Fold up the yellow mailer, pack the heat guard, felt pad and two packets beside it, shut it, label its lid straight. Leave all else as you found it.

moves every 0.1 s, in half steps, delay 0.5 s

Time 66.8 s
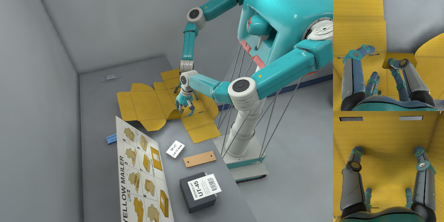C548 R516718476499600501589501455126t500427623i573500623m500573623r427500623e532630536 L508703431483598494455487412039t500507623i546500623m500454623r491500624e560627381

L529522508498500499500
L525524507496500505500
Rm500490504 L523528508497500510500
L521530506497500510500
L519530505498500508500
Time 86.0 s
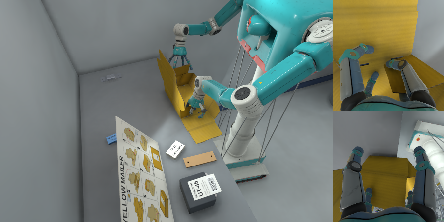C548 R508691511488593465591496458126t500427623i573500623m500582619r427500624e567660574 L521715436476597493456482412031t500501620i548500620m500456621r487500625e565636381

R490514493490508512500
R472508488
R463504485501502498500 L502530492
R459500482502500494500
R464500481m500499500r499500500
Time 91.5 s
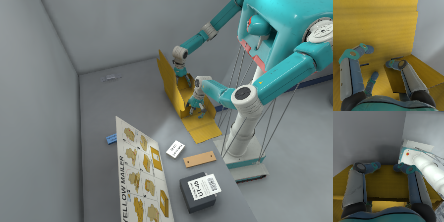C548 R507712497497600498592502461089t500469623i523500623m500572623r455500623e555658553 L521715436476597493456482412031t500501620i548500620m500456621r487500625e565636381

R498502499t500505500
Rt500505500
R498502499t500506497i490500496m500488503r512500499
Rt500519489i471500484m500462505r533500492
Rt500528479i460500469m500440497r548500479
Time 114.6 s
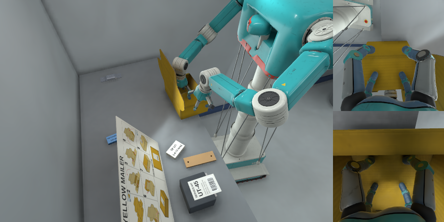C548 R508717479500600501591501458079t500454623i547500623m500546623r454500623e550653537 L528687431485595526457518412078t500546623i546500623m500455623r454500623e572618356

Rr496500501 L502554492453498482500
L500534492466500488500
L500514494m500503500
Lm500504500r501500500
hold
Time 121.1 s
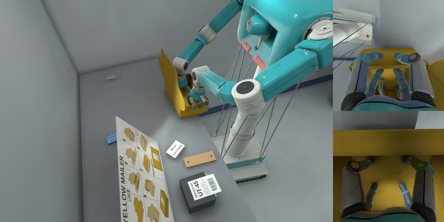C548 R508717479500600501591500458079t500454623i547500623m500546623r454500623e550653537 L526699436494600502458499409037t500525623i525500623m500475623r475500623e562624375

hold
hold
L507492483521502514500t500508500i509500500m500491500r492500500e531498442
L517484461542506529500t500517500i517500500m500483500r483500500e571502389
L529484429546510534500t500519500i520500500m500480500r481500500e607500364
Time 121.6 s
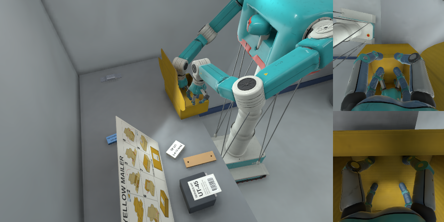C548 R508717479500600501591500458079t500454623i547500623m500546623r454500623e550653537 L526690437494600502458499409037t500525623i525500623m500475623r475500623e560619373

R504522501 L532490409538514534500r486500500
L521506404514518525500
L504524405492518514500
Rm500500499 L477528414484516506500
L450524426485514502500
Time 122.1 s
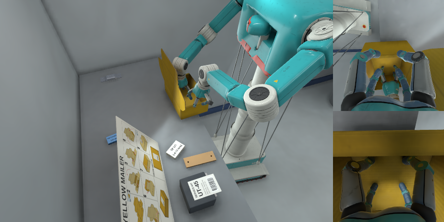C548 R508717480500600501591500458079t500454623i546500623m500546623r453500623e550653537 L528688432481596521455510411059t500537623i535500624m500464623r464500623e567619362

R502524501i490500501 L422510447491512502500
L407500476504510501500
Rm500500501r498500501 L426502525521506506500
L462510562532504513500
L509510555522500510500
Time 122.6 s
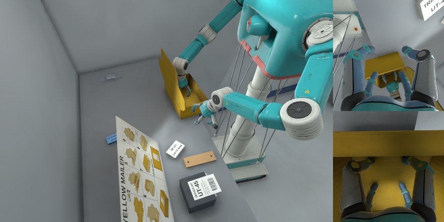C548 R508717480500600501591500458079t500454623i546500623m500546623r453500623e549653537 L529692407470591529440505420079t500546623i546500623m500454623r454500623e588615341

L546506530509496505500
L557504525501492502500
L555504534498490499500
L543492546496488499500
L534480555494488500500
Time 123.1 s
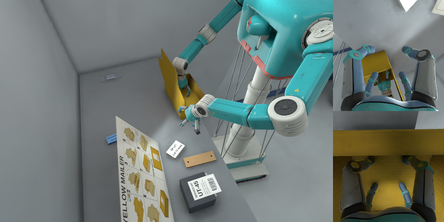C548 R508717479500600501591500458079t500454623i547500623m500546623r454500623e550653537 L513694411467584542434512425079t500546623i546500623m500454623r454500623e581617347

R503522503 L520472560493488502500
L507470562493490502500
L489472559491494502500
L471474556489498501500r497500499
L455480548488500499500
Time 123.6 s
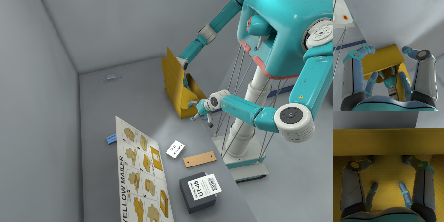C548 R508717479500600501591500459079t500454623i547500623m500546623r454500623e549653537 L526693420462584538442510419079t500546623i546500623m500454623r454500623e587623344

L443488538488498497500r495500500
Rm500500499 L435494525488498497500r495500500
L435496515488500497500r495500500
L457498506
Rr498500500 L479500500r495500500
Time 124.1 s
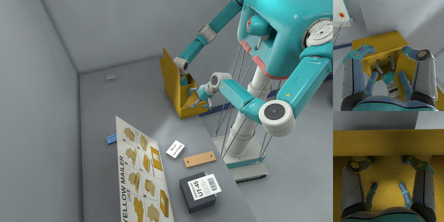C548 R508717479500600501591500458079t500454623i547500623m500546623r454500623e549653537 L525687434458586529447503415079t500546623i546500623m500454623r457500623e579628353

R504524501m500500501 L490500497
L490500497
hold
L498500499
Rr499500501 L530498496504500501500
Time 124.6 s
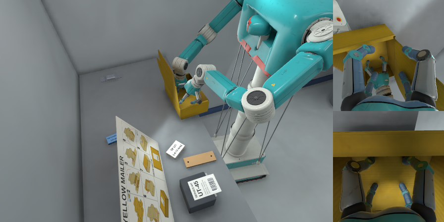C548 R508717480500600501591500458079t500454623i546500623m500546622r453500623e550653537 L512686439460589522448497415079t500546623i546500623m500454623r454500623e568625365

L563500489510500503500
L573506471512502501500r498500501
L565514454514502502500r499500501
L548522441515504500500r500500501
Ri491500501 L533524435512502495500r503500500
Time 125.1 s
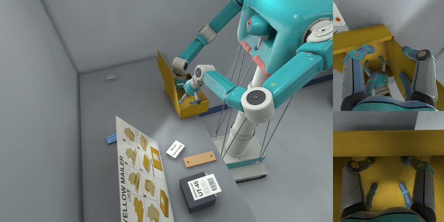C548 R508717480500600501591500458079t500454623i546500623m500546623r453500623e549653537 L511686439460589522448497415079t500546623i546500623m500454623r453500623e567625365

Rr500500501 L537506444499490487500
L546484461488478482500
L533480478489482487500
L513490489494490492500
L504498495
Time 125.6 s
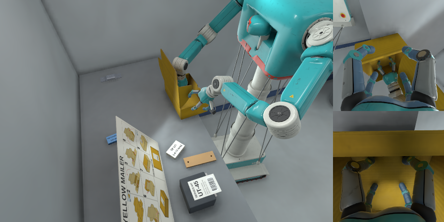C548 R508717480500600501591500458079t500454623i546500623m500546623r453500623e549653537 L528689428459585533446506416079t500546623i546500623m500454623r450500624e582627350

hold
hold
hold
Rr500500501 Le490482499
Le470452502
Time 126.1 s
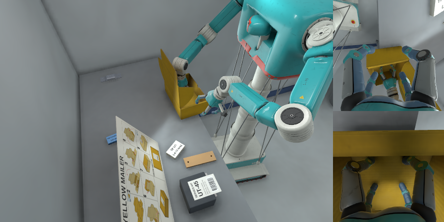C548 R508717479500600501591500458079t500454623i546500623m500546623r453500623e549653537 L536687420464590523458506410079t500546623i546500623m500454623r453500623e587624345

L496498501e459434507
Ri491500501 Le457430511
Rm500501500 Le458430515
Le459430520
Rr501500501 Le459434526
Le463438529
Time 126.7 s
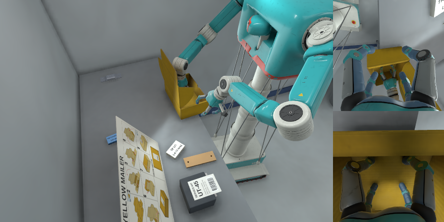C548 R508717479500600501591500458079t500454623i546500623m500546623r453500623e549653537 L537687420464591523457506410079t500546623i546500623m500454623r453500623e585619345

L499500498e462440533
Le464438540
Ri491500501 Le464444546
Le468450545
Le469452549
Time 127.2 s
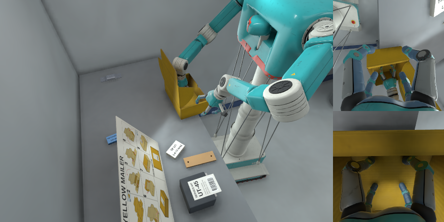C548 R508717479500600501591500458079t500454623i546500623m500546623r453500623e549653537 L536687420464590523457506410079t500546623i546500623m500454623r453500623e574601349

R503522503 L498500499499500498500e470456554
L498498499e474458555
R503524503 Le479466552
Rr500500501 Le485476539
Rm500500499
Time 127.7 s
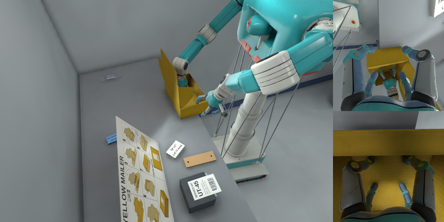C548 R508717479500600501591500458080t500454623i547500623m500547623r454500623e550653537 L536687420464590524457506410079t500546623i546500623m500454623r453500623e564585360

hold
Rm500499500
Ri490500501m500500501 L498500499
R503522503 L498500499500498500500
R506484502496500501500 L508498515498480491500e490496520
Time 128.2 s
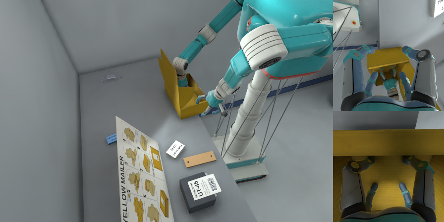C548 R508717479500600501591500458080t500454623i547500623m500547623r454500623e550653537 L537687420465591523457506410079t500546623i546500623m500454623r453500623e558575373

R510436503491500504500 L524494534495458480500e483500539
R510394503488500507500i499500500 L534494547493446475500e478502556
R514386508490500507500i506500500r500500499 L540500551491442474500e474502570
R510400522488498507500i507500499 L524502561491442479500
R500418544483496508500i506500500 L503500578492444483500
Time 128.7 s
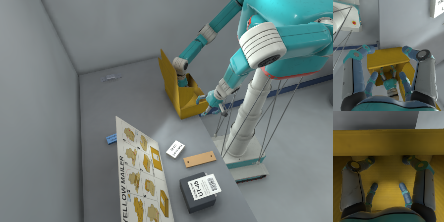C548 R508717479500600501591500458079t500454623i547500623m500546623r454500623e550653537 L537687420465591523458506410079t500546623i546500623m500454623r453500623e558575373

R489448576479496509500 L484502593493450488500
R482472599477494508500i502500500 L471502602496460491500
R472492604477490506500 L458506598501474490500
R460504597481488507500e535496583 L442512585504490487500
R446514589484486504500e523490558 L423518551504498487500
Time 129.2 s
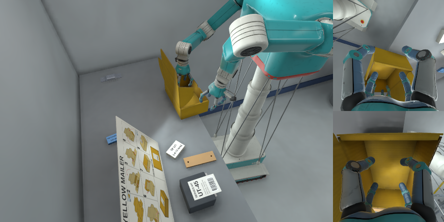C548 R510695481495599491591501459079t500454623i543500624m500547623r454500623e548652548 L544687432477597504505505400079t500546623i546500623m500454623r453500623e552575389

R435522583487484502500e507484540 L409522512505500491500
R434524577489484501500 L426538491504500495500
R439524574489484501500 L454558487503500497500
R459514551493488502500 L481566495503500497500
R480506527 L494566498503500497500
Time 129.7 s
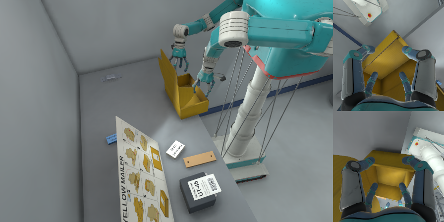C548 R504688505490595472594500466079t500454623i546500624m500546623r454500623e555652573 L534689457489599496535500406079t500546623i546500623m500454623r453500623e549583410

R494500507499498502500 L502562501501500496500
L502556499501500496500e512554516
L502538501e509536513
R504498501 L500518500e505520505
L502506501500500500500e503506503
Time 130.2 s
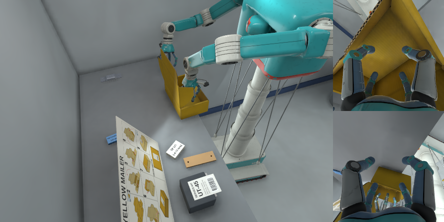C548 R488694524494592461598497479079t500454623i546500624m500546623r454500623e555647580 L519702457497600499535500407079t500546623i546500623m500454623r453500623e549602410

hold
hold
hold
hold
hold
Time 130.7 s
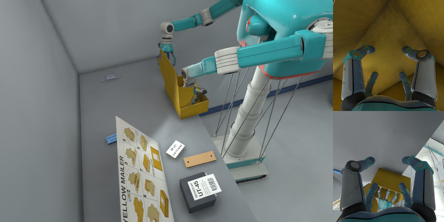C548 R487695525494592461598498480079t500454623i546500624m500546623r454500623e554647580 L519715457500600500535500407079t500546623i546500623m500454623r453500623e551614413

L502496499
L504494499
hold
hold
hold
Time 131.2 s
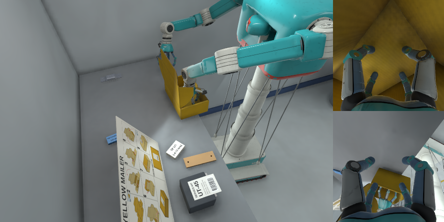C548 R487695525494592461598498480079t500454623i546500624m500546623r454500623e555647580 L519715458500600500535500407079t500546623i546500623m500454623r453500623e551614413

L502502501
L502506501
L502510501
L502512501
L502508501
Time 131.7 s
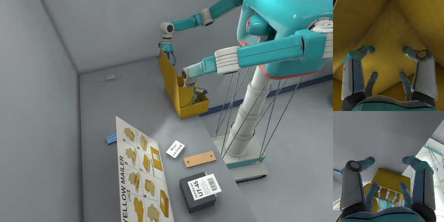C548 R487695525494592461598498480079t500454623i546500624m500546623r454500623e555647580 L519715457500600500536500407079t500546623i546500623m500454623r453500623e551614413

Lr501500500
hold
hold
L502504499
L502508499r501500500
